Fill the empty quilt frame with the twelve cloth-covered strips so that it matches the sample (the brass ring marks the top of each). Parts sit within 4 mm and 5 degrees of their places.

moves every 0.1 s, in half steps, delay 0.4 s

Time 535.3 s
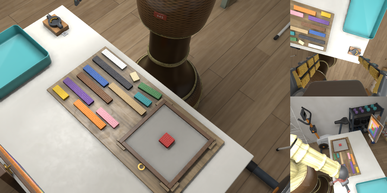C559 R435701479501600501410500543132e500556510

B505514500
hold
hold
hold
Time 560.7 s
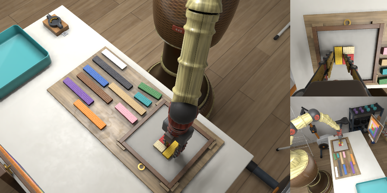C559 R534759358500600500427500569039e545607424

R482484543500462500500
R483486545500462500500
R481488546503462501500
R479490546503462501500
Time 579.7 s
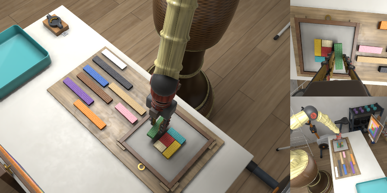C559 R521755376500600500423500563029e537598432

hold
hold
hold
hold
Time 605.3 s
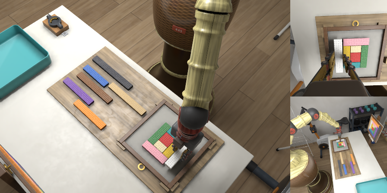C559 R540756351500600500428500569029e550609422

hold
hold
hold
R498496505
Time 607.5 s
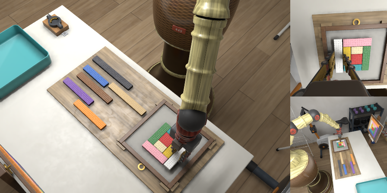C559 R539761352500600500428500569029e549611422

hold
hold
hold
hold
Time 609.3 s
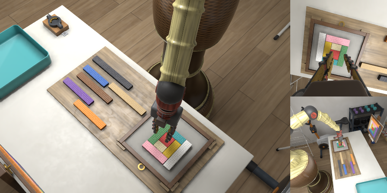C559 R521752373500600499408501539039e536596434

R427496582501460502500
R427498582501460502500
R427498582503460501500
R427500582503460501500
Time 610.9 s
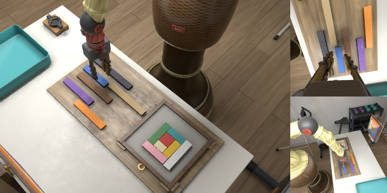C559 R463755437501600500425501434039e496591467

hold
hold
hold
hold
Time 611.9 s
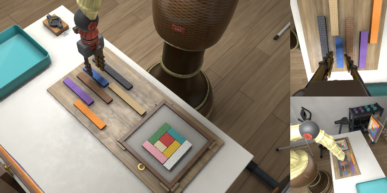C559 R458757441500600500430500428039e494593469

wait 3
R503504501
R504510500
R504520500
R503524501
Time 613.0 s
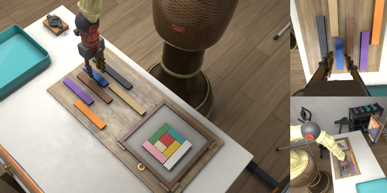C559 R459762441500600500430500428039e493596467

R506496504
hold
R503498503
hold
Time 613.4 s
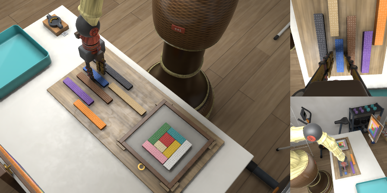C559 R459764441500600500430500428039e492598467

R502498499
R499498498
R499498498
R502500499
hold
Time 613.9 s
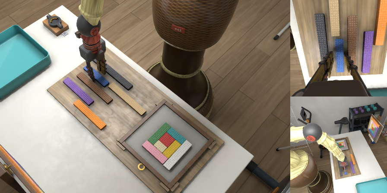C559 R460764441500600500430500428039e492598467

R503498503500500500484
hold
hold
hold
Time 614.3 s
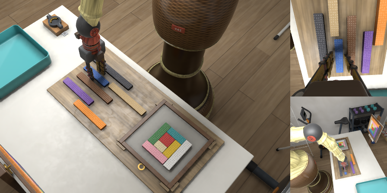C559 R459764441500600500430500428039e492598466

hold
hold
hold
hold
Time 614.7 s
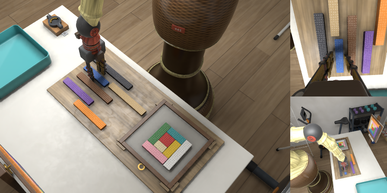C559 R459764441500600500430500428034e492598467

R502496499500500500492
hold
hold
hold
hold
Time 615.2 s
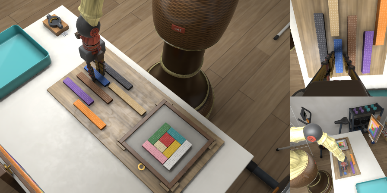C559 R459764441500600500430500428029e492598467

hold
R503488501
R503476501
R507458497
R516446491
R541446473
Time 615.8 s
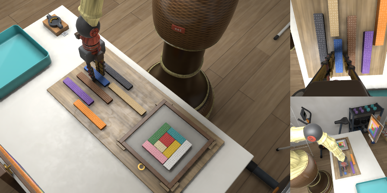C559 R459764441500600500430500428029e492598467

R568458455
R585470441
R591480434
R591486434
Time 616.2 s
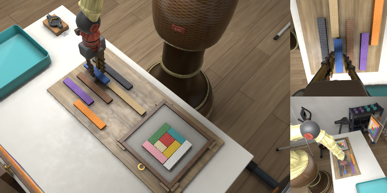C559 R461756439500600500430500428029e498590467

R592490435
R593492437
R593494437
R592496435
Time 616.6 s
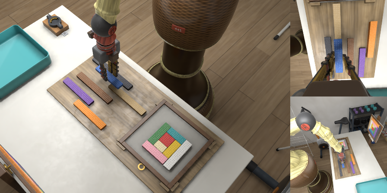C559 R478751427499600501430500428029e510586459

R591496434
R592498435
R592500435
R591500434
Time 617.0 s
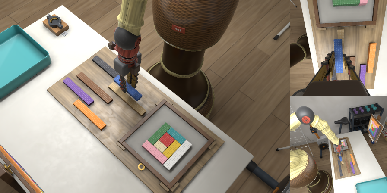C559 R497749413499600501430500428029e523585451

R590502436497498497500
R588506437
R583508441
R572510446499500498500
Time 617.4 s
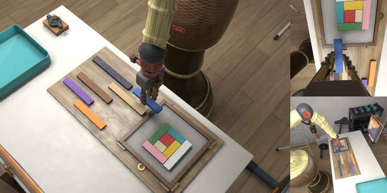C559 R517750399499600501430500428029e536587443

R562512453
R548516466
R537514475
R524510485
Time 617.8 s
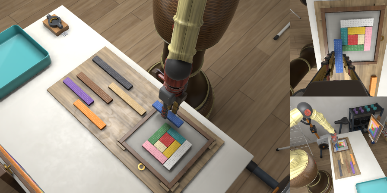C559 R533751387499600500431500428029e544590438

R514504492
R505500498
R500498500
hold
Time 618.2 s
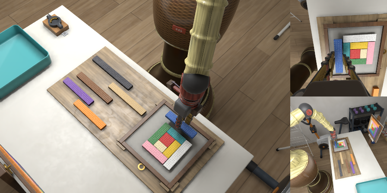C559 R544755378500600500431500428029e552596432

hold
hold
hold
R497496503
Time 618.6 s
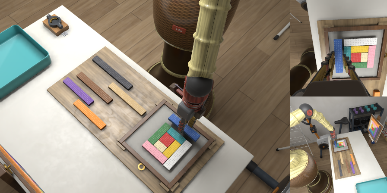C559 R546756378500600500431500428029e552596432

hold
R497496503
hold
hold
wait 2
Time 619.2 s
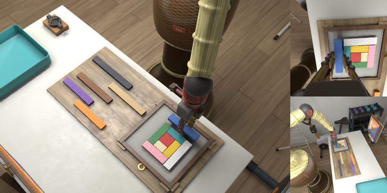C559 R545756378500600500431500428029e552596432

hold
R498504505
R498510505
R499516503
R498514501
R498510501
R495504498
R495500498
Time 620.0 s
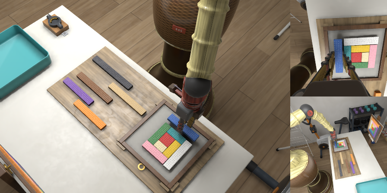C559 R545758378500600500431500428029e552598431

R496500500
R496500500
R498500501500500500510
hold
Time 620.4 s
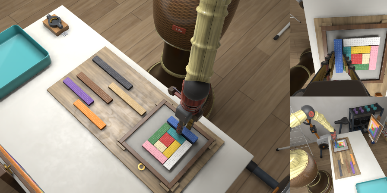C559 R544761377500600500431500428029e551600430

hold
hold
hold
hold
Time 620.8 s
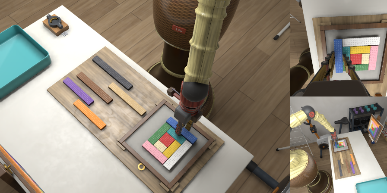C559 R544761377500600500431500428029e551601429

hold
hold
hold
hold
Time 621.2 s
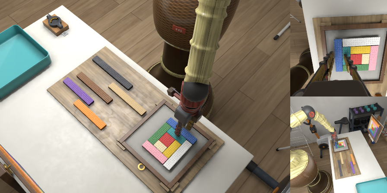C559 R544761377500600500431500428039e551601429

hold
R499488503
R495478504
R484464509
R467458519
R439460529
R414472538
R401482544
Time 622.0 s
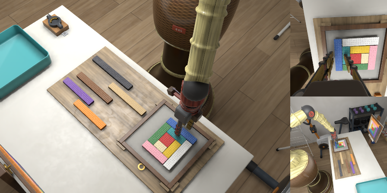C559 R544759377500600500431500428039e550598431

R396486546
R397490548
R397492548
R396492546
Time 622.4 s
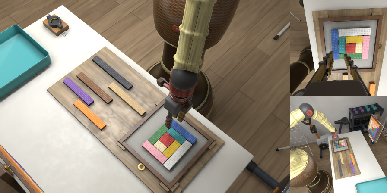C559 R530752383500600500431500428039e540592437

R396494546
R396496546
R396498546
R396498546
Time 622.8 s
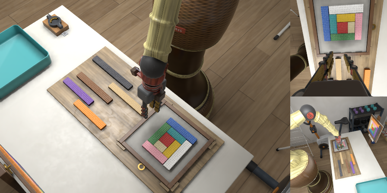C559 R508751392501600500431501428039e527590443

R396498546
R397502548
R396504546
R398504545
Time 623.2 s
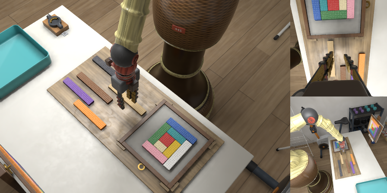C559 R487750402501600500431501428039e514591449

R403506543
R414510538
R429514533
R443514525
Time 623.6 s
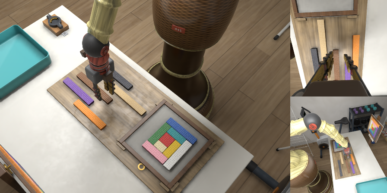C559 R465751411501600500431501428039e501595456

R459514520
R474508511
R486504508
R495500504
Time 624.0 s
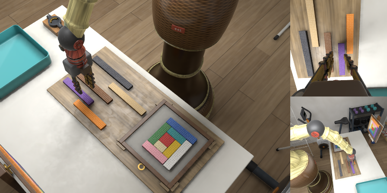C559 R447754419501600500431501428039e492600460

hold
hold
hold
hold
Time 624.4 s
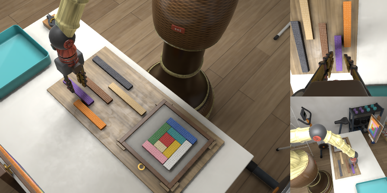C559 R442757421501600500431501428039e490603461

R504496500
R506496499
hold
hold
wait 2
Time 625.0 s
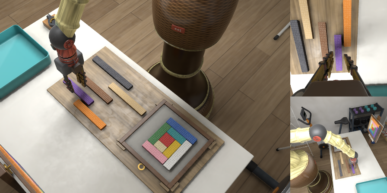C559 R442757421501600500431500428039e490602461

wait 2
R503504501
R502512504
R502522504
R501528502
R503524501
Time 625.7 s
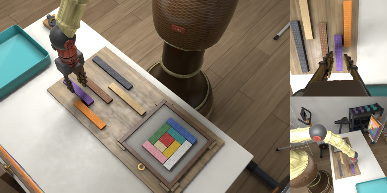C559 R442757421501600500431500428039e490603461

R503514501
R502502499499500503500
hold
hold
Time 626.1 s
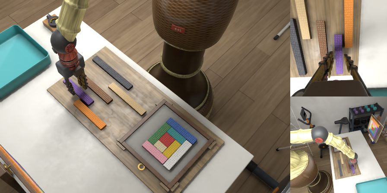C559 R442763421501600500431501428039e488607460

R503496501500500500484
hold
hold
hold
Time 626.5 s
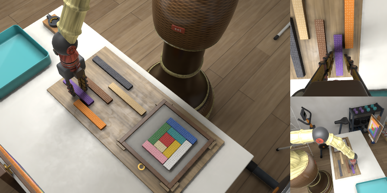C559 R442764421500600500431500428039e488608459

hold
hold
hold
R503496501500500500492
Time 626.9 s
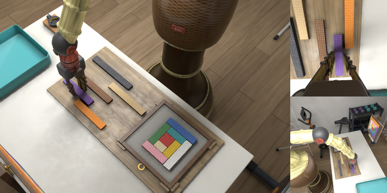C559 R442764421500600500431500428029e488608459

hold
hold
hold
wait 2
R503488501
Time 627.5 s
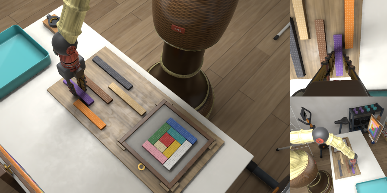C559 R442764421500600500431500428029e488608459

R503476501
R504460500500504500500
R512450497500508500500
R529452487500518500500
R546460475500530500500
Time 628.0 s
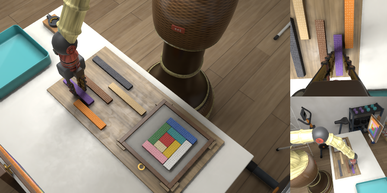C559 R442762421500600500431500428029e489606460

R558472468500536500500
R563480465500536500500
R566484466499538498500
R566486466499538498500
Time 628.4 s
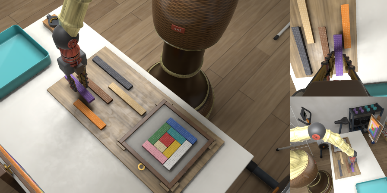C559 R447754418500600500422500438029e494599460

R566488466499538498500
R568492466499538498500
R567494464500538500500
R566496466500536500500
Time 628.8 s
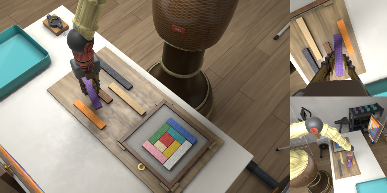C559 R458751412500600500409499458029e500596456

R566496466499536498500
R565494465499538498500
R565496465499538498500
R565498465499538498500
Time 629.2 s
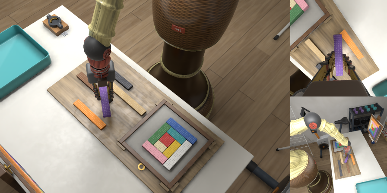C559 R474750403499600501401499488029e510593450

R566500466499538498500
R566500466499538498500
R566502466498538501500
R563504465498538501500
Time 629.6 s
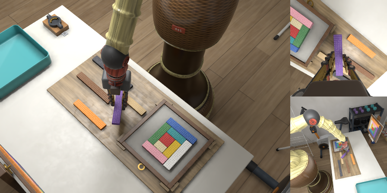C559 R488750396500600501401500515029e518593445

R562508468499536498500
R559510470499534498500
R552512475499530498500
R543510479497528499500
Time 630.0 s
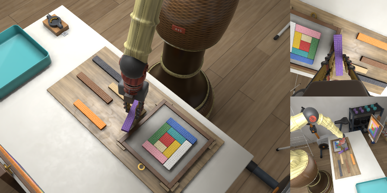C559 R501751388499600500409499542029e526593440

R532510484497522499500
R526508489499516498500
R516506493499510498500
R509502496500508500500
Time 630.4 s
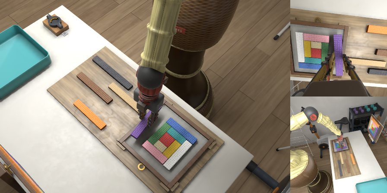C559 R513754382500600500421499562029e532596436

R504500500500504500500
hold
hold
hold
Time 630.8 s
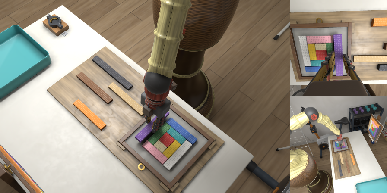C559 R517756379500600500427500569029e534598434

hold
hold
R495496504
hold
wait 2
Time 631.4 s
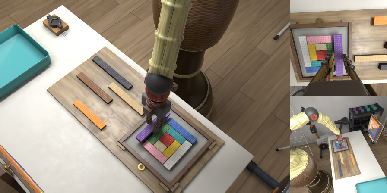C559 R517756379500600500428500569029e535598434

hold
hold
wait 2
R499504503
R499510503
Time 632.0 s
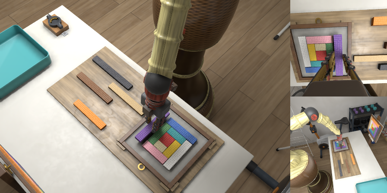C559 R516756379500600500428500569029e534598434

R500516504
R501514502
R502508499
R503502497
R504500498
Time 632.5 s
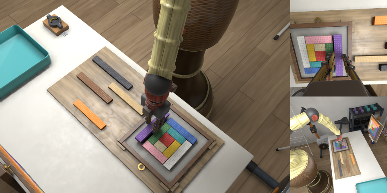C559 R516759380500600501428500569029e534600433

R504500498
hold
R501500502500500500510
hold
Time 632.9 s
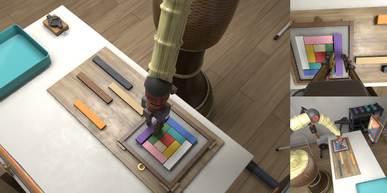C559 R517761379500600501428500569029e534602432

hold
hold
hold
hold
